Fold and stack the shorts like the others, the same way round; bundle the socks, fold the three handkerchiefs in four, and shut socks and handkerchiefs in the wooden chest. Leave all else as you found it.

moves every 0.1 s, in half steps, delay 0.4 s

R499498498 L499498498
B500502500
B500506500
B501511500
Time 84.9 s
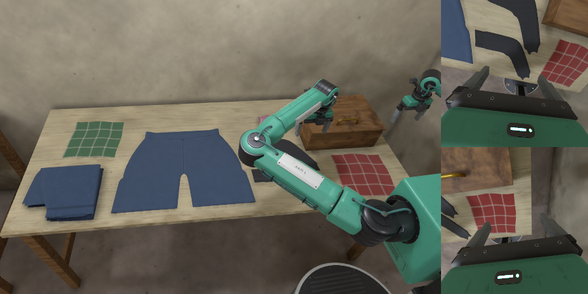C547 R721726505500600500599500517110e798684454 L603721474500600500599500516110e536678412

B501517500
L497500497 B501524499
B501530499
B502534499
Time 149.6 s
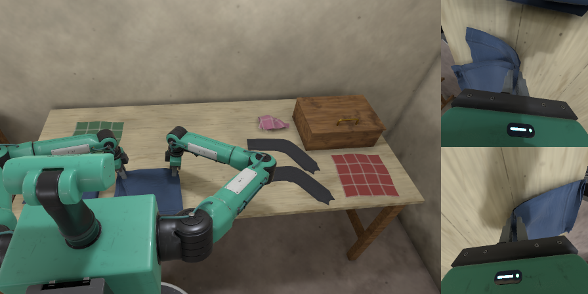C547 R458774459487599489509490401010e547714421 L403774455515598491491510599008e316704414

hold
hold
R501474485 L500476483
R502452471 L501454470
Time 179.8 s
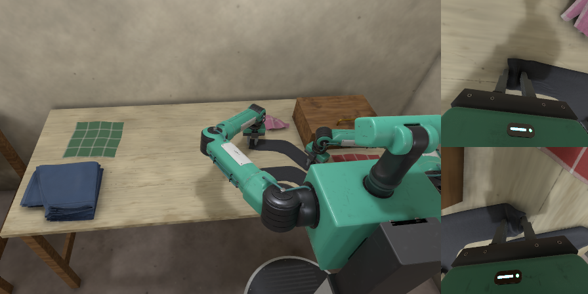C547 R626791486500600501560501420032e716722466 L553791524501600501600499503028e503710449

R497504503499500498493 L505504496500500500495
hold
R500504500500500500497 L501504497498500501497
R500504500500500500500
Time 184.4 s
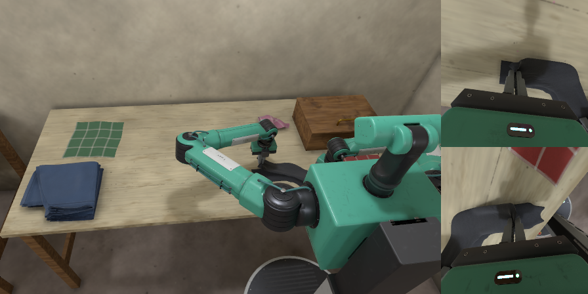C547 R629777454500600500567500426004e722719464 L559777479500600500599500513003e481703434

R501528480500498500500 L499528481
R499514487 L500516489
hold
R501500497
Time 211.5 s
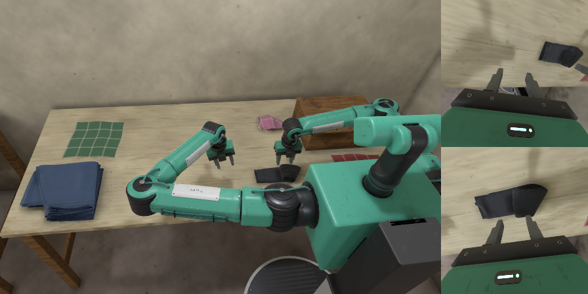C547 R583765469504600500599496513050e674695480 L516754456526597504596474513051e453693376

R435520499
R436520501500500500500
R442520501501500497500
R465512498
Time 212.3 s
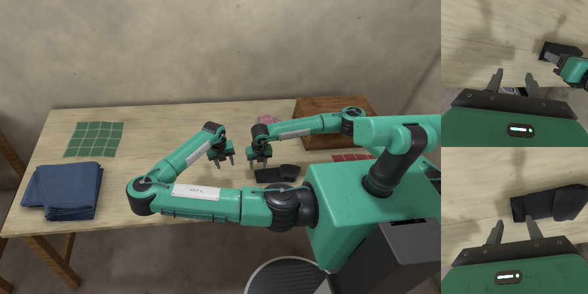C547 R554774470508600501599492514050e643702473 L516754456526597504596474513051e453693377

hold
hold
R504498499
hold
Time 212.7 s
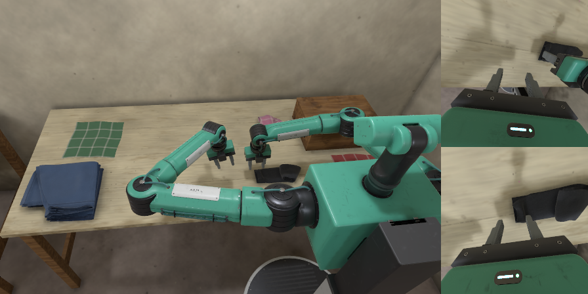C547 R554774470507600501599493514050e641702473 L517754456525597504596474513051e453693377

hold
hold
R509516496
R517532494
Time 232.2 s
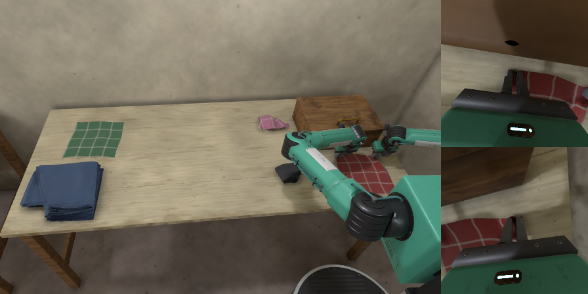C547 R712791505499597526600500505009e789707448 L663790506498597526600500509010e584716451

R499500496 L501500497
R500492496 L499494498
R500484496 L499486496
R500476494 L500476494
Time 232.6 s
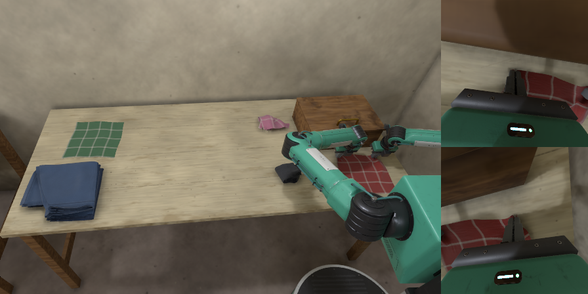C547 R711791505499597526600500505001e788707448 L663790506497596526600500509002e585716451

R498472490 L499472492
R500468489 L498468490
R500466489 L499466487
R499466487 L499466487
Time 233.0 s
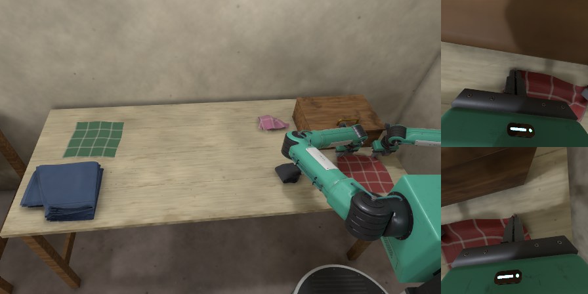C547 R711788505499597526600500505001e789706448 L663788505498597526600500509002e584714451

R499478492 L500478489
R499490496
hold
hold
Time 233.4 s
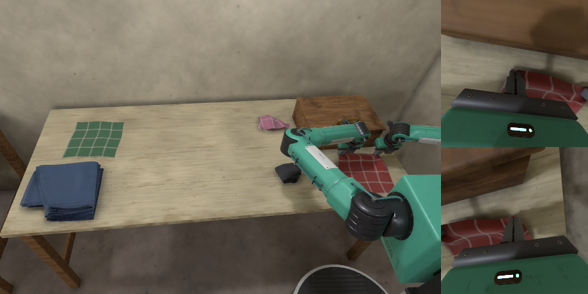C547 R711781503499597526600500505001e791702447 L663781503498597526600500509002e582711451

L499498498
hold
hold
hold
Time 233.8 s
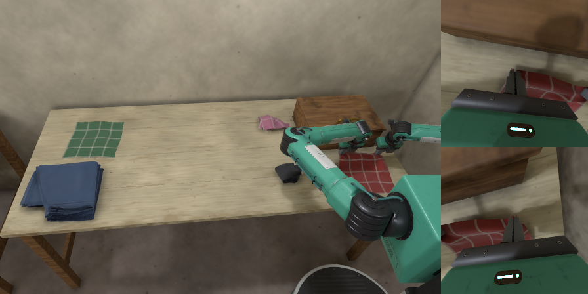C547 R711780502499597526600500505001e792702447 L664780503497597526600500509002e582711451

L497498499
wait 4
R499484487503500501500 L499484485502502499500
R500470477506502500500 L501470474506504500500
R500466468508502499500 L501466470509504501500
R500470466508502499500 L500468468509502501500
R500474468507502502500 L500472468506502500500
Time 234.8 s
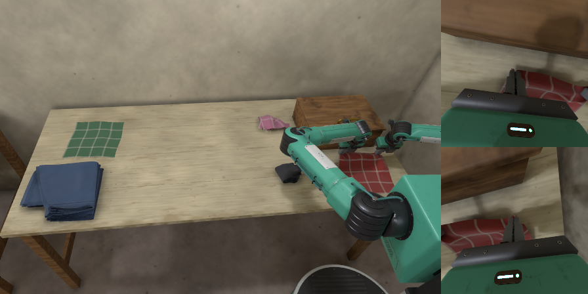C547 R711780502499597526600500505001e791702447 L663780502498597526600500509002e582710451

R500476468507502502500e510484494 L500478468507502502500
R500480466508500499500e510488494 L500482466507502502500
R499482464508500499500 L501482463506502500500
R500484461506500500500 L500482461508500499500
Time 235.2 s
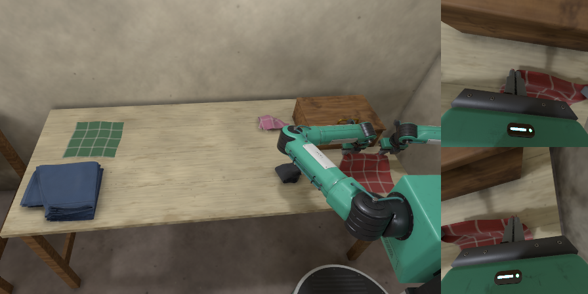C547 R711773495499595532600500503001e796699444 L664773495498595532600500506002e578707450

R500486461506500500500 L499486460509500501500
R501490459506500500500 L499488460507500502500
R501494457509500501500 L499492460507500502500
R500498455511500500500 L500500455509500501500
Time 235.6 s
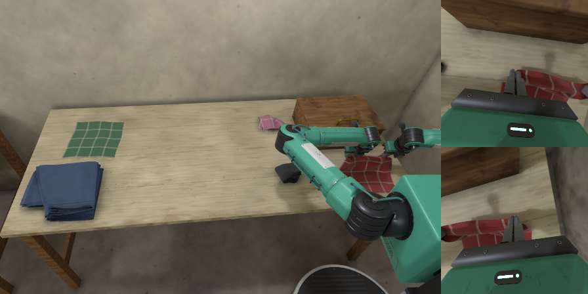C547 R711769488499593538600500503001e799697442 L664769488498593538600500505002e576705450

R500506451511500500500 L500506451513500499500
R500514449511500500500 L500512451513500499500
R500518451513500499500 L502518450511500500500
R501522452513500499500 L501522452511500502500
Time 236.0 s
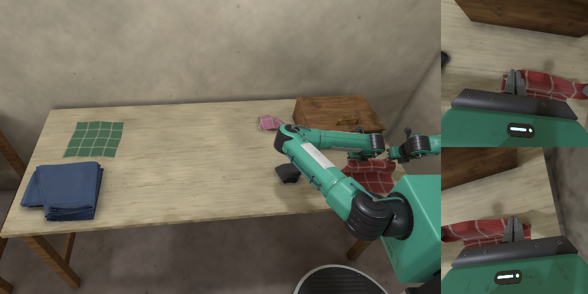C547 R712768479499590544600500503001e802698440 L664768479498590543600500505002e575706449

R501522457513500499500 L501522457513500501500
R500522461511500500500 L500522461511500500500
R500520466509500501500 L500522466509500501500
R501522470508500499500 L501522470508500499500
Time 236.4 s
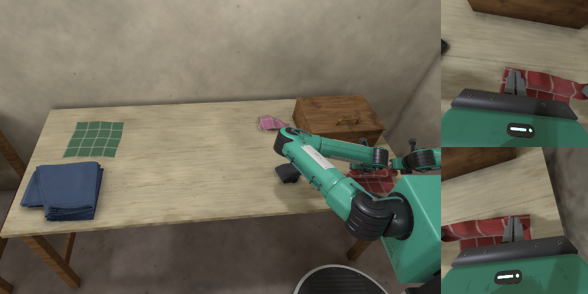C547 R712771469499586551600500503001e803701439 L665771470498586550600500505002e575709449

R500524472508500499500 L499522470508500499500
R499524475509500501500 L499524475509500501500
R500524477509500501500e492518501 L500526477507500502500
R499524481506500500500e483494517 L501524480506500500500
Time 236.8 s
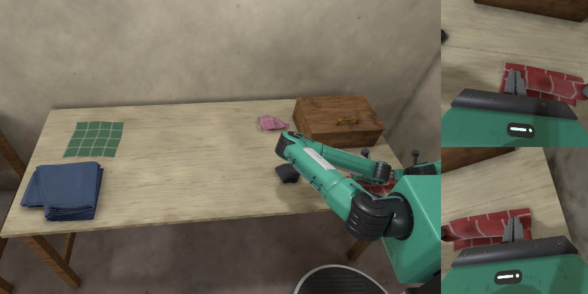C547 R712777461498582558600500503001e802709438 L665777461497582558600500505002e579715449

R494522485506500500500e448440554 L499520485506500500500e511508502
R498516490e430408568 L498518488504500500500e513498506
R503506497502500499500e456436541 Le508492505
Re487476511
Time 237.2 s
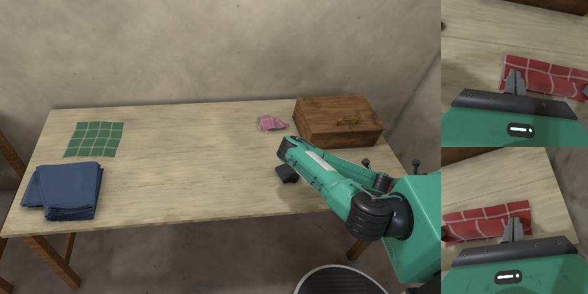C547 R712781457498578562600500503001e801713437 L665781457497579562600500505002e581719448

hold
hold
hold
R498496501 L498496501502500499500
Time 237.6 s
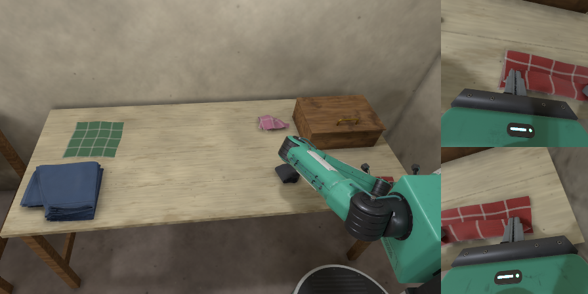C547 R712785455498577564600500504001e791700448 L665785456497577564600500505002e583720449

R500482511502500499500 L498484511
R499468520 L499468520503500501500
R497462527504500500500 L499462526503500501500
R498462529 L498462529504500500500
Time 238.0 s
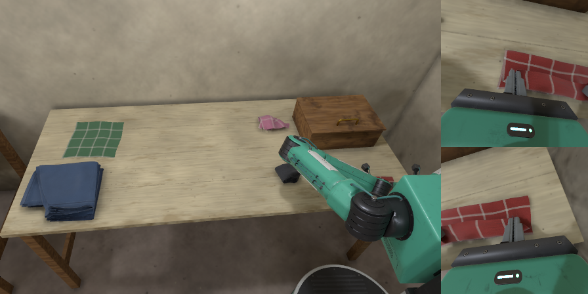C547 R712784455498577564600500504001e791699448 L665784456497577564600500505002e583719449

R499464530504502500500 L497464531
R498466533 L498466533504500499500
R498466539504500499500 L498468539504500499500
R497466544 L497468544504500500500
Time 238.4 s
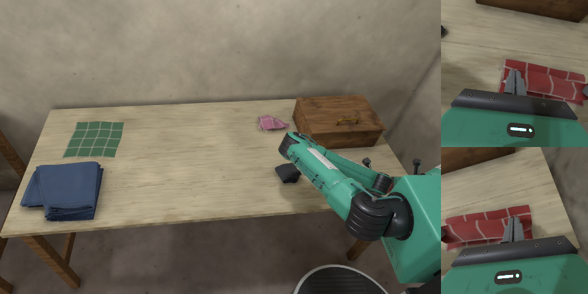C547 R712778460498575566600500504001e792695447 L665778460496576565600500505002e582715450

R497468548504500500500 L498468550
R500470549 L499470548504500500500
R500476539503500501500 L498476539
R499482526504500500500 L499482526
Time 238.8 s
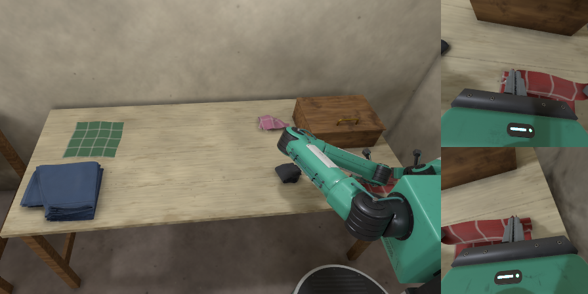C547 R712771468498574567600499503001e793689447 L665771468497574567600500505002e580709451

L499492509504500499500
R498498494504500500500 L498500494
R499506481 L499506481504500500500
R499512470504500499500 L500510472
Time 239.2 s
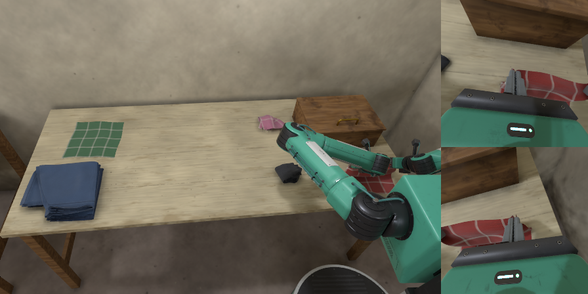C547 R712766478498572569600500503001e795684446 L664766478496572569600500505002e578704451

R501518457 L501518457503500501500
R501520452503500501500e493524505 L500522451503500501500
R500514468 L500514468
L499504487502500499500
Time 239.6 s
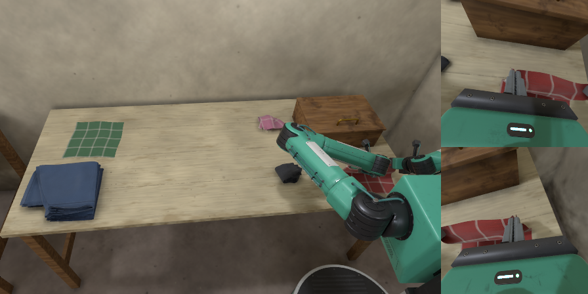C547 R712766476498571571600500503001e795684446 L664766477496571571600500505002e578704451

hold
R499498498
hold
hold
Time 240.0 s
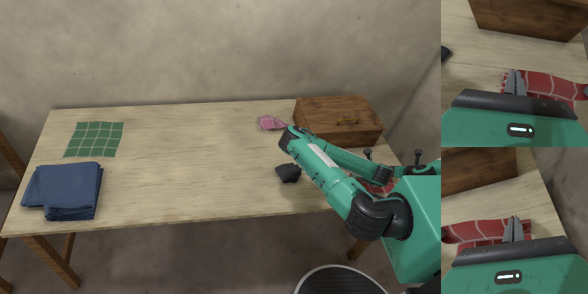C547 R712770469497569572600500503001e794689447 L665770469496569572600500505002e581708451

hold
R498476507493500498500 L498476507494500500500
R498456516487500499500 L500454517487500499500
R497446520485500499500 L500446522482500498500
R498446522485500499500 L498448522483500500500
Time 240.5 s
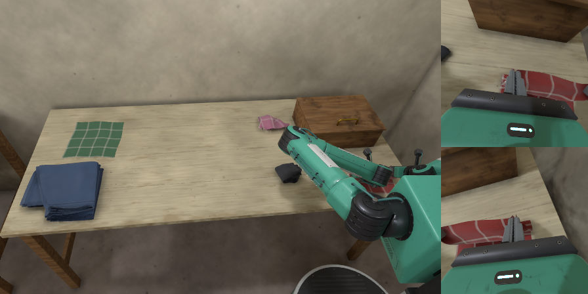C547 R712770469498570572600500503001e794689447 L665770469496569572600500505002e581709451

R499446524483500500500 L499446524485502499500
R499448526483500500500 L499448524485502499500
R497448527485500499500e504450488 L497450527484500498500
R498448529485500499500e502456489 L498450529484500498500
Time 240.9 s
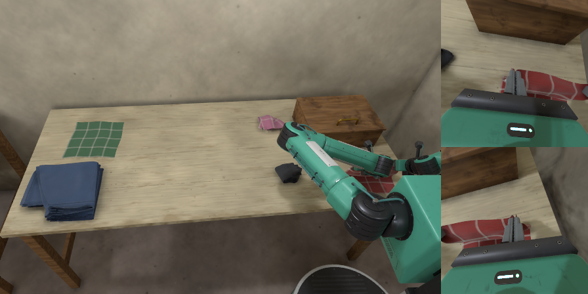C547 R712763472498575566600500503001e796681445 L665763472496575566600500505002e578703451

R497448531485500499500e500460489 L497448531485500499500
R498448533483500500500e496464491 L498446535485500499500
R497444537483500500500 L500444539485500499500
R499442541485502499500 L498444539485500499500
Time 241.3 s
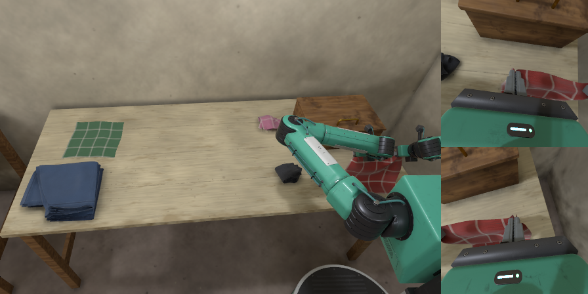C547 R712752478498583556600500503001e798670441 L664752478497582556600500505002e575694451

R499446541485500499500 L499446541485500499500
R498450539485500499500 L499452541485500499500
R497458537485500501500 L498458539485500499500
R496468536485500501500 L496468536485500499500
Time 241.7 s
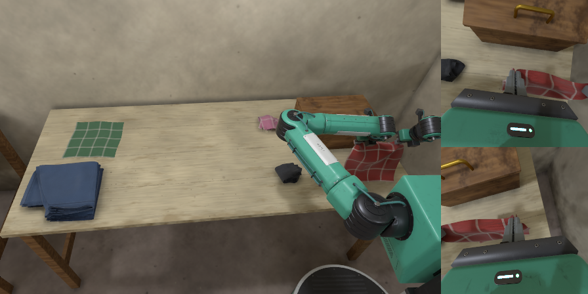C547 R711741486499589546600500504001e797662439 L664741486498589546600500505002e574687451

R498476535489500500500 L498476535489500498500
R498480535491500499500 L498480533491500499500
R500486528493500498500 L497484527494500500500
R499490520496500500500e483498511 L499490520496500500500
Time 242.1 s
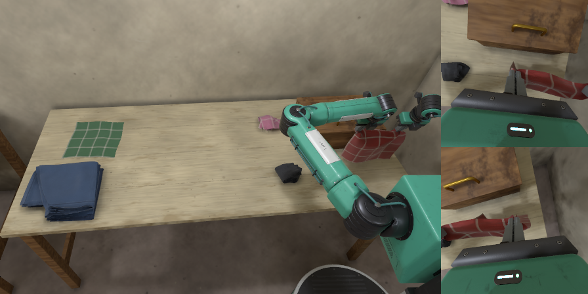C547 R711730495499594535600500503001e795658439 L664730495498594535600500505002e576682451

hold
R499498498 L499500498
R499504492500500500500 L499504492500500500500
R500508489 L498506490
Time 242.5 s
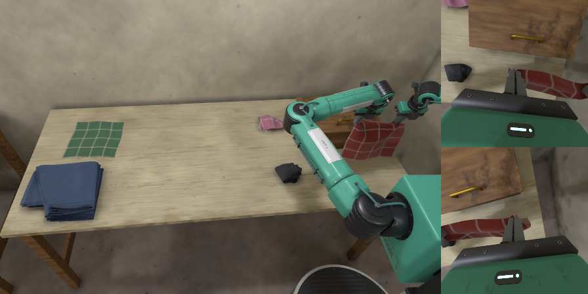C547 R711726503499596527600500504001e791658442 L664726503499596527600500505002e579680452

R500512483 L498512484
R500518477 L500518477
R500526468 L500526468
R500532461 L500532461
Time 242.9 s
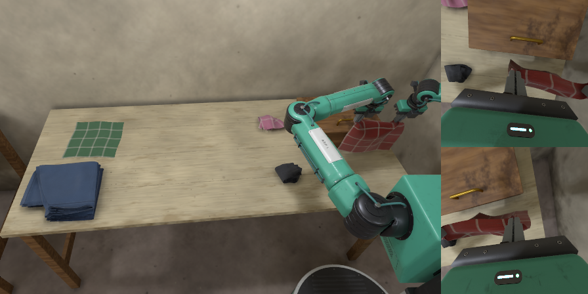C547 R711726503499596527600500504001e791657442 L664726504499596526600500505002e580681452

R501536457 L501536457
R501536457 L501536457
R500536455498500501500 L500536455
R501536452e504506499 L501536452
